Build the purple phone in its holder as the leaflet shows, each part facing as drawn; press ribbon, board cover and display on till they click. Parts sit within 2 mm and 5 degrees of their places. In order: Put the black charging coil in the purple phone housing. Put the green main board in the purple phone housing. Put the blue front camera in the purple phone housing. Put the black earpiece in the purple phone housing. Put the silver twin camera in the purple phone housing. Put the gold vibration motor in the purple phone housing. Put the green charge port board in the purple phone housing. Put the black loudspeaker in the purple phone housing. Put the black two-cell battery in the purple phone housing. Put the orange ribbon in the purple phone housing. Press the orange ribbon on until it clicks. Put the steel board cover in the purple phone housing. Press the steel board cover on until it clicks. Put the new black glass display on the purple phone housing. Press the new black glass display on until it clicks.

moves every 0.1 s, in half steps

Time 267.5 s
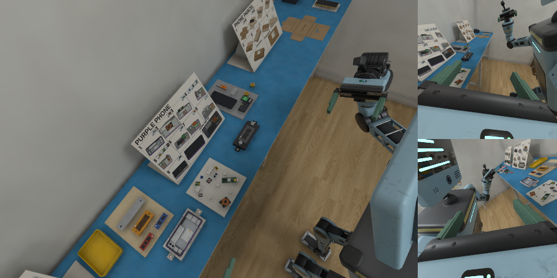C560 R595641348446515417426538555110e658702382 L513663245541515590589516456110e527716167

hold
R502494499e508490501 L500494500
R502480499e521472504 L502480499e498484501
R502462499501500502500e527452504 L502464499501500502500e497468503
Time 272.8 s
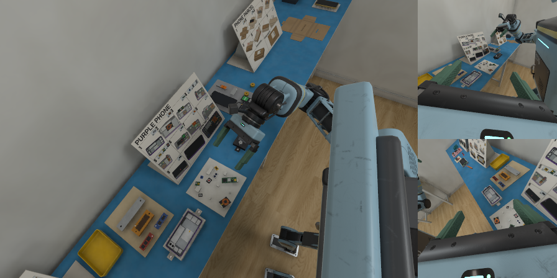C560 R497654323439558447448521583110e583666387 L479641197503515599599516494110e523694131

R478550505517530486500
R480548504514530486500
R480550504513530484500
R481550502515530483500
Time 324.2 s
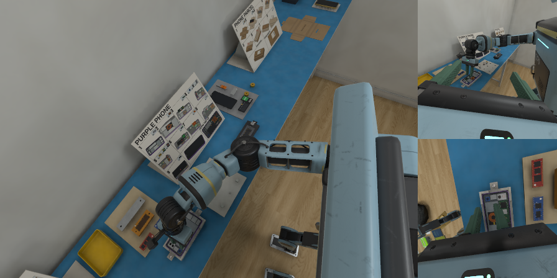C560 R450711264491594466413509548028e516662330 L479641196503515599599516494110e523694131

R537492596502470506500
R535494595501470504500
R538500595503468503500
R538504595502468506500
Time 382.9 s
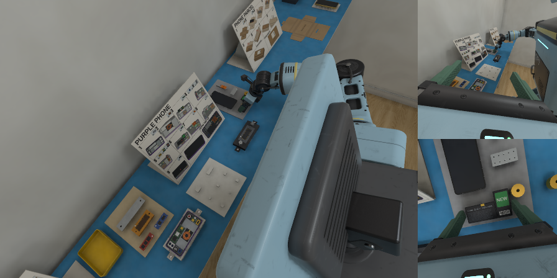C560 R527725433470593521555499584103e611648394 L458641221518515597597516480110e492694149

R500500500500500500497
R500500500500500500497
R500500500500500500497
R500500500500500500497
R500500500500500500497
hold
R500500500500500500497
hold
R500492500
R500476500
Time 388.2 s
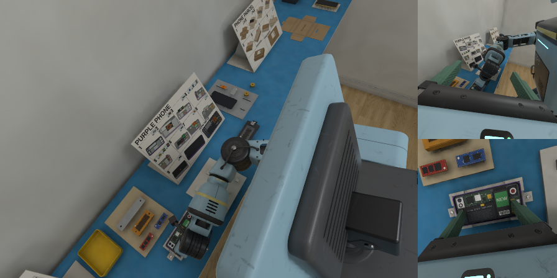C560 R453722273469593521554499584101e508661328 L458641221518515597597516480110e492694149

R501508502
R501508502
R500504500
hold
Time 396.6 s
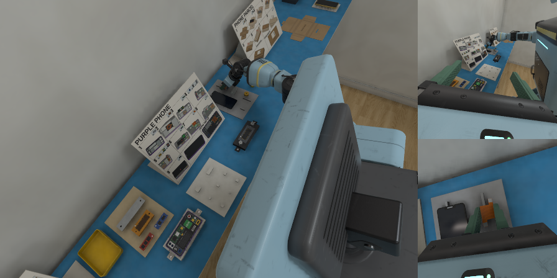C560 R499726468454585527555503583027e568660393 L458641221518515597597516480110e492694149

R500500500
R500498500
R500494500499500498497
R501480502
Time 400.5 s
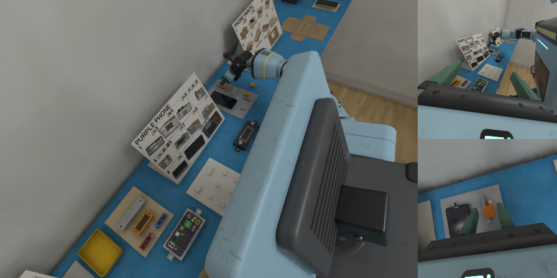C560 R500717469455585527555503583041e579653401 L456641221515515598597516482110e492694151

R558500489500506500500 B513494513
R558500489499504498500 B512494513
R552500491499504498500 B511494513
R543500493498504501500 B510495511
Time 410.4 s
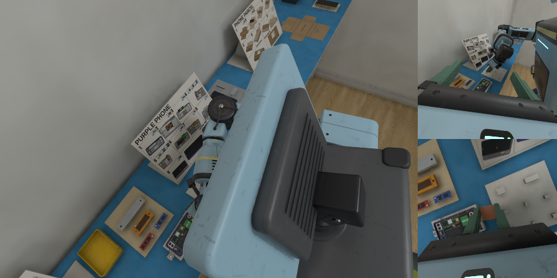C560 R464707300465588531566500575030e498644360 L453641222509515598598516488110e493694153

R440512410501478504500
R447524419501480504500
R457542434501484504500
R474554462501490504500
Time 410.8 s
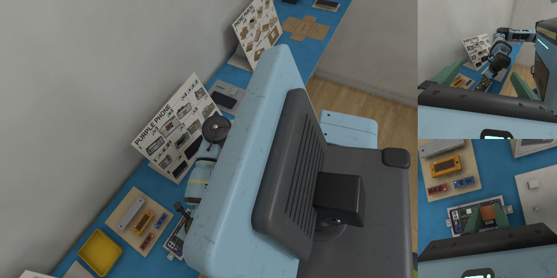C560 R454714284459587528556500583030e493648343 L453641222509515598598516488110e493694153

R489556486
R497544500
R501524502
R501510502
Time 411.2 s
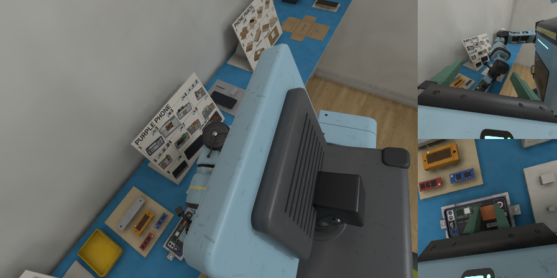C560 R453722283458586527555500584030e493654341 L453641222509515598598516488110e493694153

hold
hold
R500500500
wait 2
R498504501
R497506503
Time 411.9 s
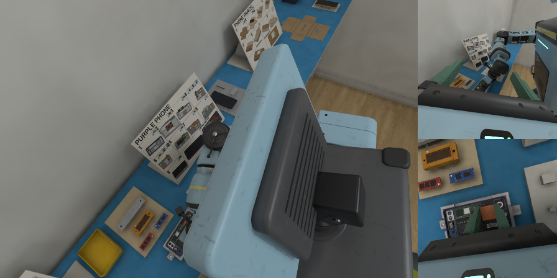C560 R453722283458586527555501584030e493654341 L453641222509515598598516488110e493694153

R498506501
R500504500
hold
hold
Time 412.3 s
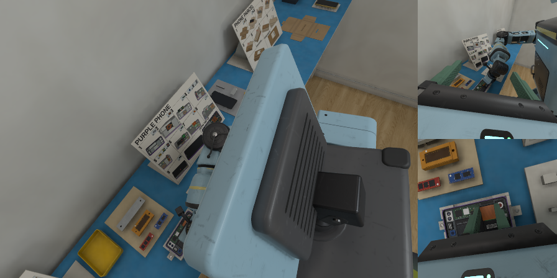C560 R453723283458586527555501584030e493654341 L453641222509515598598516488110e493694153

R500500500500500500504
hold
hold
R500496500
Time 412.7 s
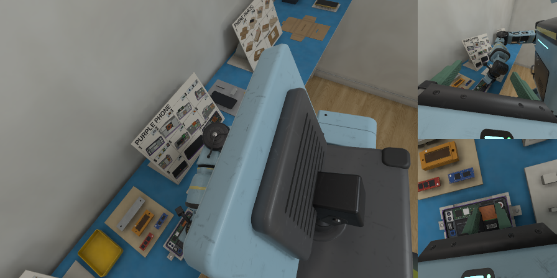C560 R453723283458586527555501584034e493654341 L453641222509515598598516488110e493694153

R500494500
R500494500
hold
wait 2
R500500500500500500479
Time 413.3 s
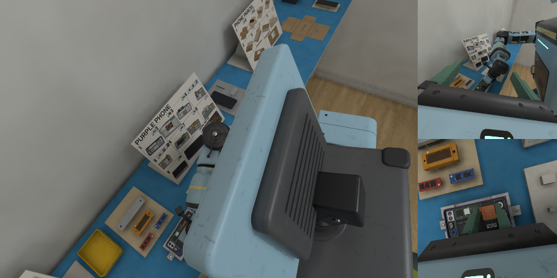C560 R453722283458586527555500584034e493654341 L453641222509515598598516488110e493694153

hold
hold
hold
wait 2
R500502500
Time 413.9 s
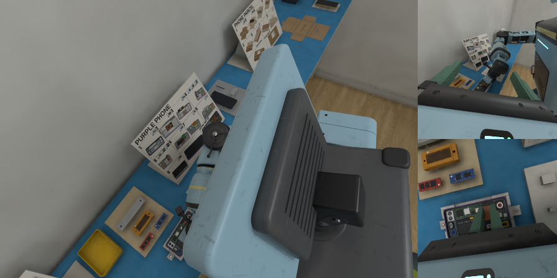C560 R453722283458586527555500584013e493654341 L453641222509515598598516488110e493694153

hold
R498504501501498502500
R498506501
R500506500
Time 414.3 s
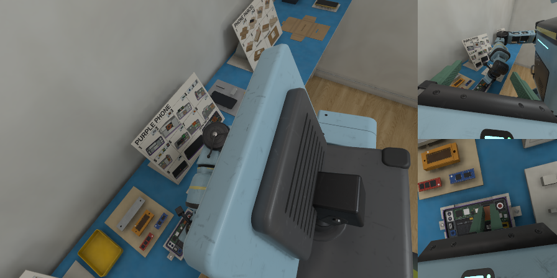C560 R453722284457586527554500584013e493654341 L453641222509515598598516488110e493694153

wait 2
R498510501
R498514501
R497520503
R497522503
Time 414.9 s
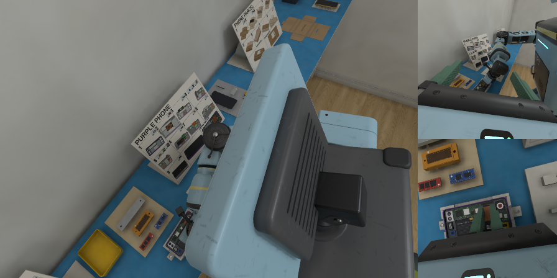C560 R453723283456586528554501584013e493654341 L453641222509515598598516488110e493694153

R495522504
Re499504498
hold
hold
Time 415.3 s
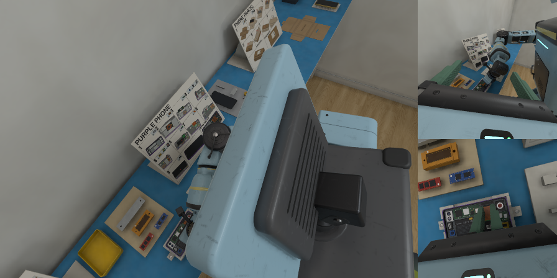C560 R453723283456586528554500584013e492654340 L453641222509515598598516488110e493695153

R497514503
R498506501
R500504500
hold
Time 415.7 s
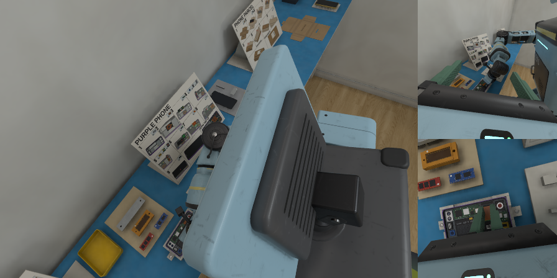C560 R453723283457586528554500584013e492654341 L453641222509515598598516488110e493695153

hold
hold
R500492500
R500480500
R500482500
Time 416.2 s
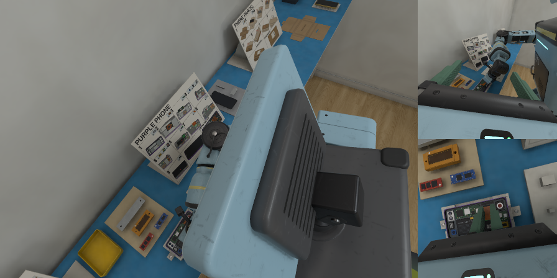C560 R453721283457586527554500584013e492652341 L453641222509515598598516488110e493694153

hold
hold
hold
R500486500500500500540
R503468503500500500540
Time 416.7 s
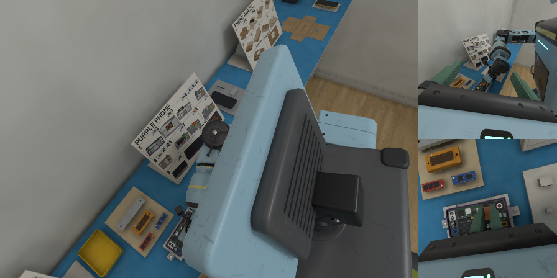C560 R453719283457586527554500584016e492652341 L453641222509515598598516488110e493694153

R508448517499500498540
R517442537500500497531
R529458564500500497500
R539478587e529476587
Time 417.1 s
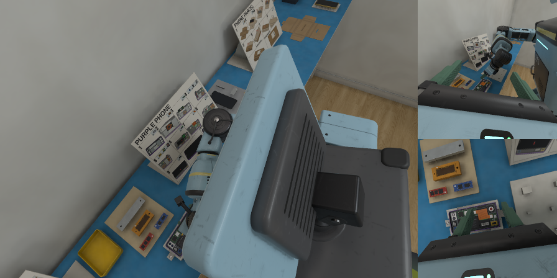C560 R455709289458586527554500584061e494645351 L453641222509515598598516488110e493694153

R545488597497500497500e540480597
R545490597e547482596
R545494594499502496500e553488594
R544490596499502496500e560486590
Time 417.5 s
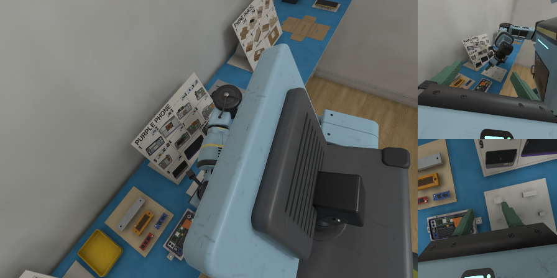C560 R465706309459587526554501584061e504641372 L453641222509515598598516488110e493694153

R544490596499500496500e570486590
R545492597499500496500e580488590
R543490594e587488582
R542494597499500496500e596490574
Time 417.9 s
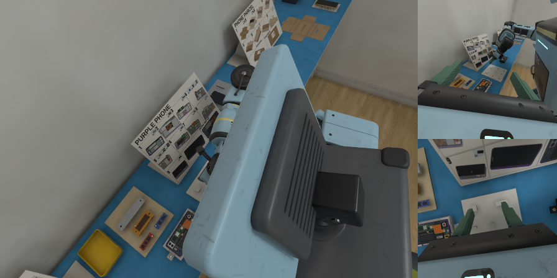C560 R476704333462589525554500584061e521639391 L453641222509515598598516488110e493695153

R541492598e606490571
R541496598499500496500e611496562
R539498599e618500554
R537496596497502497500e618500541
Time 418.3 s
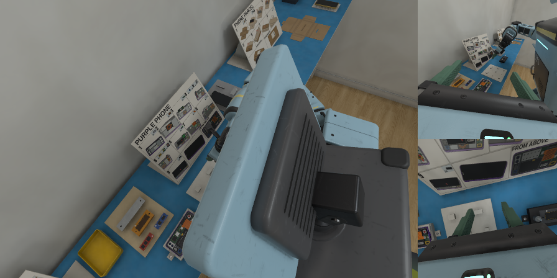C560 R484702354464590524554499584061e545637404 L453641222509515598598516488110e493694153

R536500599e620506531
R534498599499500498500e616506519
R532500600500500497500
R532504600499500496500
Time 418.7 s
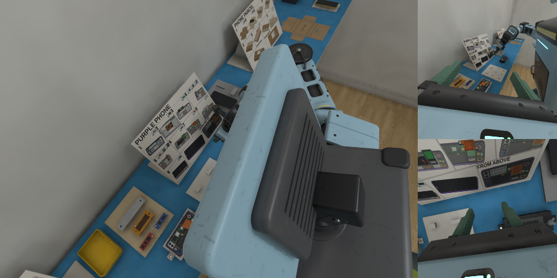C560 R491702373465591523554500584061e571639410 L453641222509515598598516488110e493694153

R529504600497500497500
R528504601
R528506601499500498500
R528508601499500496500
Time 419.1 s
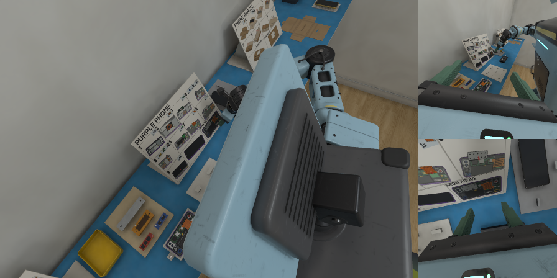C560 R497703395467592521554500584061e589642408 L453641222509515598598516488110e493694153

R525508601499500496500
R525508604
R523510602499500498500
R523510602499502498500
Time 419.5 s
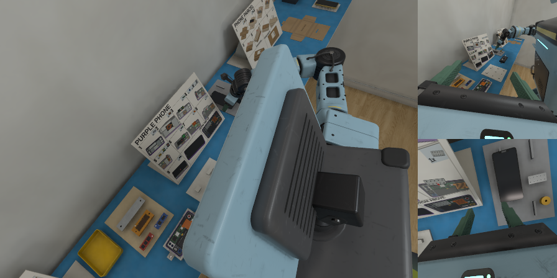C560 R503705417470593520554499584061e597643407 L453641222509515598598516488110e493694153

R523510602499502496500
R525510604
R523510602499500498500
R522512600499500498500
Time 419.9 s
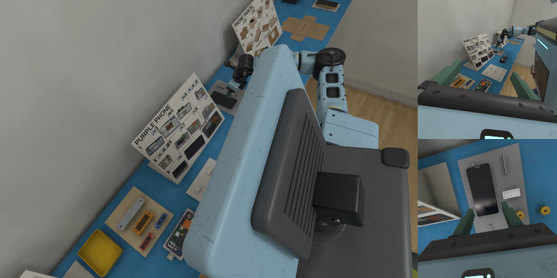C560 R508707439472594519555499584061e596644407 L453641222509515598598516488110e493694153

R520522595500500497500
R517534579500500497500e469498510
R511544548e474498506
R502546519
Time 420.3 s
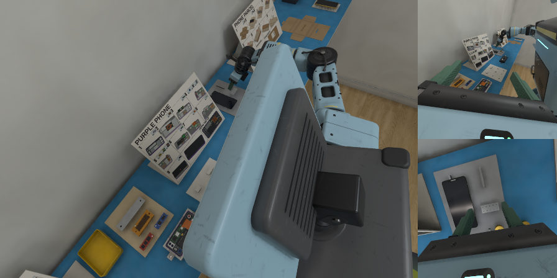C560 R513714459474595518555499584061e590643408 L453641222509515598598516488110e493694153

R501538502
R502520499
R500508500
hold
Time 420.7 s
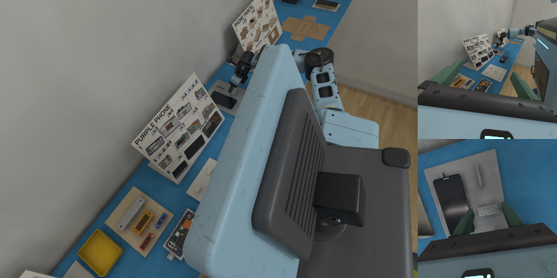C560 R513720459474595519555499584061e589644408 L453641222509515598598516488110e493694153

R499500498
hold
hold
hold
R500510500500500500495
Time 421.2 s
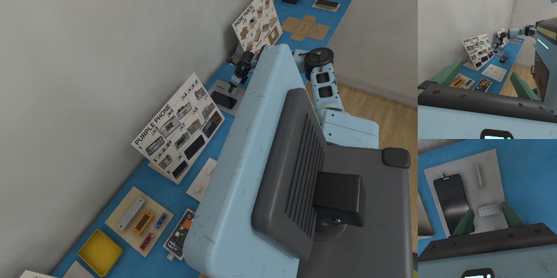C560 R513720459474595519555499584061e589644408 L453641222509515598598516488110e493694153

R499522498
R499526498
R502524499
R502514499500498500500
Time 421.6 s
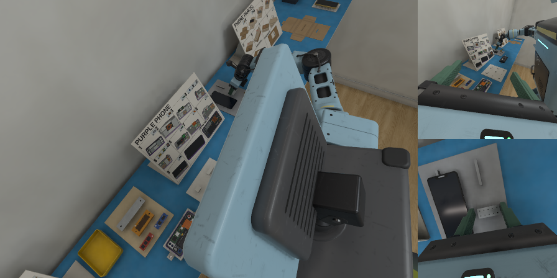C560 R513725458474595519555499584056e587645409 L453641222509515598598516488110e493694153

hold
R500500500
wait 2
R500500500500500500497
R500500500500500500496
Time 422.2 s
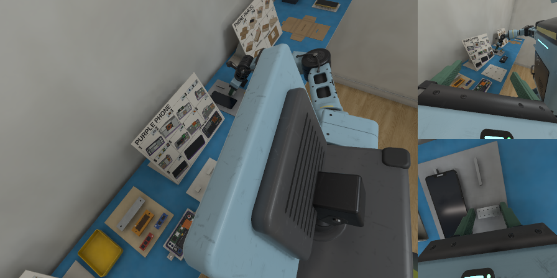C560 R513725458474595518554499584056e587645409 L453641222509515598598516488110e493694153

hold
R500500500500500500497
hold
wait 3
R500484500
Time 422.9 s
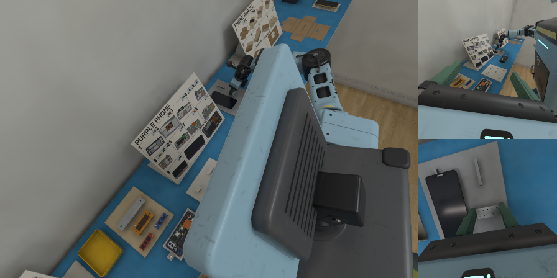C560 R513725458474595518554499584051e587645409 L453641222509515598598516488110e493694153

R500464500
R498438494
R496424483
R488436450
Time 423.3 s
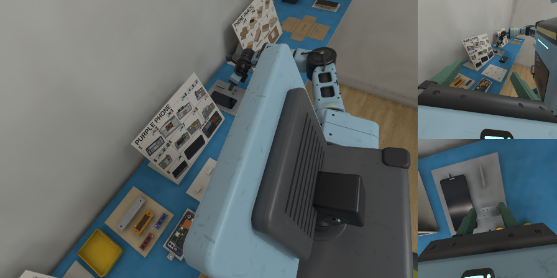C560 R512716457473595518554499584051e591644408 L453641222509515598598516488110e493694153

R479460420
R472478402
R470486396
R473490396
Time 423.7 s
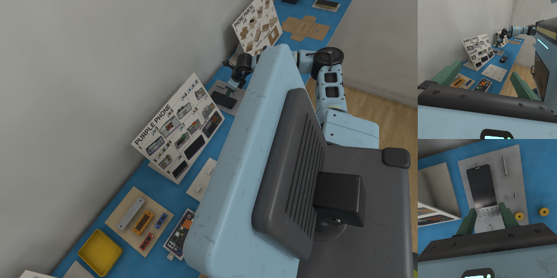C560 R508707440473595519554499584051e595643407 L453641222509515598598516488110e493694153

R473492396
R470492393
R471490395
R471490395e465488510
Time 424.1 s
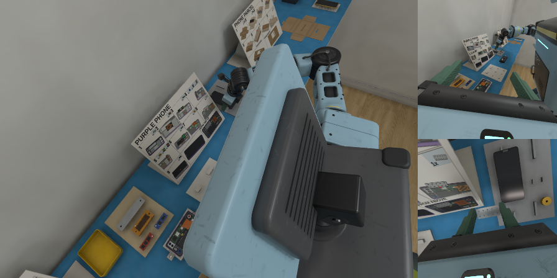C560 R501705417473594519554499584051e592643408 L453641222509515598598516488110e493694153

R471492395e455484508
R468490397e442484508
R469494394e431486507
R469494394500500500500e424486505
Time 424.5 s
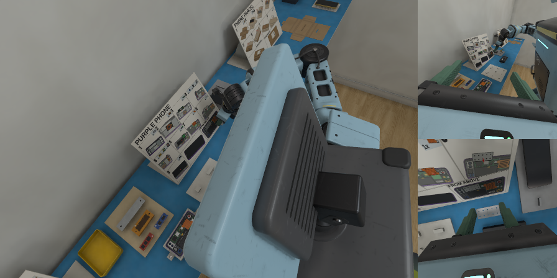C560 R494703391473594519554499584051e580640409 L453641222509515598598516488110e493694153

R466494394e413486501
R464496395e403484494
R465500397e397486488
R463498396e394488480
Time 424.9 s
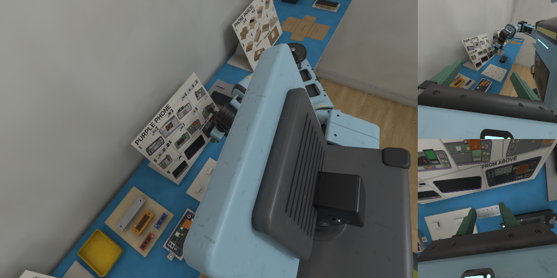C560 R487702369473594519554499584051e559636408 L453641222509515598598516488110e493694153

R460500396e388490470
R460500399e388492460
R458504397e389496451
R458504400e396498445
